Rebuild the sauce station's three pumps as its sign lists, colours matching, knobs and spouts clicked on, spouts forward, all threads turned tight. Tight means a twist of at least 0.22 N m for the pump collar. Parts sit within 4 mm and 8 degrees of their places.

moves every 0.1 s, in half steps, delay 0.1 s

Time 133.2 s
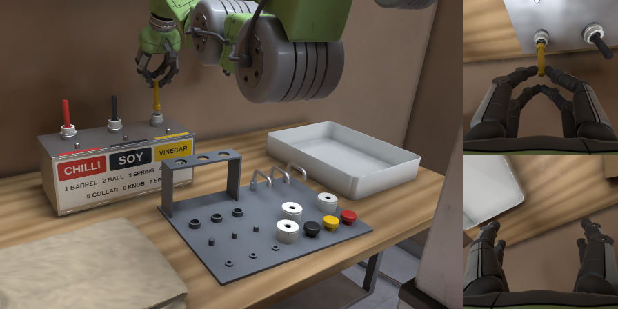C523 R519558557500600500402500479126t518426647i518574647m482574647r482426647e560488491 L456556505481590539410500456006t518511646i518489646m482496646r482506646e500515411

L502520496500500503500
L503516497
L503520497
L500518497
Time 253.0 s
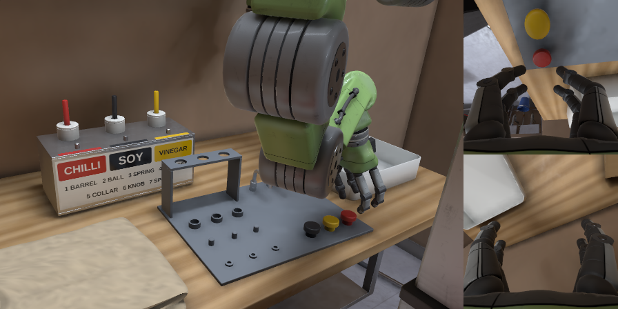C523 R519558557500600500402500479126t518426647i518574647m482574647r482426647e560486492 L578604451527596511462500593048t518532647i518468646m482468647r482532646e527550375

L500502497e500486500
L500516497e500490500
L499530496t500497500i500502500m500503500r500498500e500500500
Re500502500 L499538496t500492500i500508500m500508500r500492500e500512500
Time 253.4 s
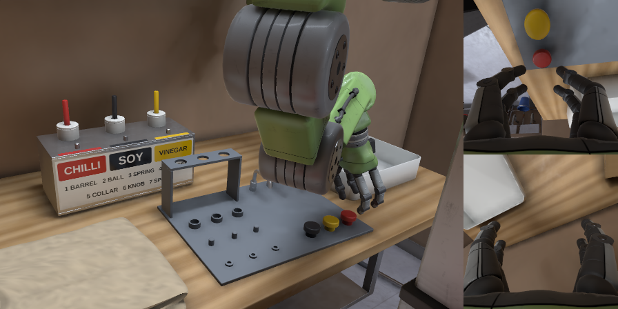C523 R519558557500600500402500479126t518426647i518574647m482574647r482426647e560485492 L578605451528595511462500593048t518532647i518468646m482468647r482532646e527548375

L499532499t500488500i500512500m500512500r500488500
L499520499t500488500i500512500m500512500r500488500
Lt500497499i500503499m500504499r500497499
Lt500493497i500511496m500510496r500491496
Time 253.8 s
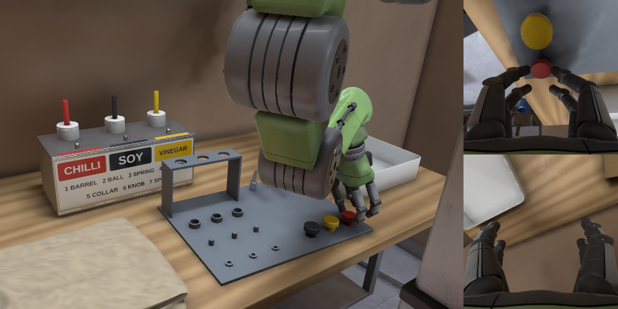C523 R519558557500600500402500479126t518426647i518574647m482574647r482426647e560485492 L578612451527595511462500593030t518522647i518476647m482478647r482522647e527550375

Lt500487494i500521492m500517493r500484493
L500500497t500483494i500524491m500520492r500480492
Lt500482494i500525491m500515494r500484494
Li500525491r500491497
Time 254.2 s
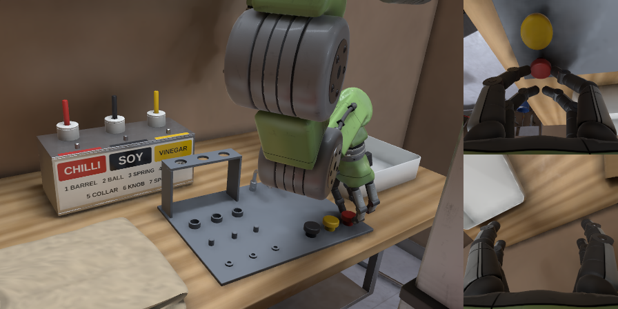C523 R519558557500600500402500479126t518426647i518574647m482574647r482426647e560485492 L578612451527595511462500593028t518522646i518478646m482494641r482507641e527550374

hold
Li500526490
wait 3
L500500500
L499502501
hold
hold
